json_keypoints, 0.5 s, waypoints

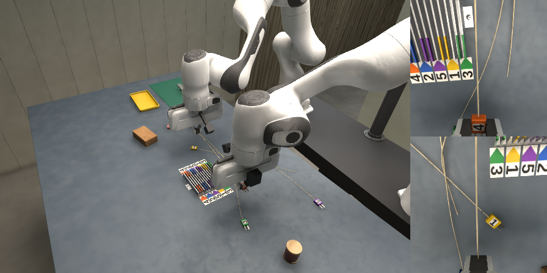R 656 -182 61, -1 0 -100, 100 2 -1, 0. L 651 112 61, 0 0 -100, -100 1 0, 15. Camera 997 544 642, -37 -71 -60, -89 46 0
{"right": {"points": [657.2, -181.9, 181.4, 646.2, -182.6, 61.5, 666.2, -182.2, 61.3]}, "left": {"points": [650.9, 112.3, 181.1, 633.0, 112.3, 61.1, 668.0, 112.1, 61.0]}}

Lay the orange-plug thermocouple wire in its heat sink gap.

{"right": {"points": [756.7, -151.0, 172.0, 745.9, -152.2, 52.0, 766.9, -150.8, 52.0]}, "left": {"points": [736.2, 146.5, 173.2, 726.2, 146.3, 53.2, 746.2, 147.2, 53.2]}}
